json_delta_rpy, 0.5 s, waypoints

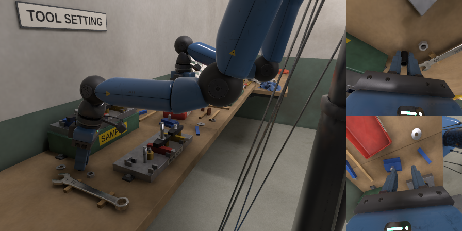R 420 -134 118, -1 0 -100, -98 18 1, 38. L 532 317 22, 22 13 -97, -50 87 0, 20. Base. Camera 46 719 375, 41 -85 -33, -90 -44 3

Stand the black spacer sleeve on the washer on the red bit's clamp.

{"right": {"position": {"x": 60.8, "y": -192.0, "z": -18.4}, "rotation": {"roll": -0.5, "pitch": -0.4, "yaw": -14.0}}, "left": {"position": {"x": 0.0, "y": 0.2, "z": -0.5}, "grip": 0.13}}
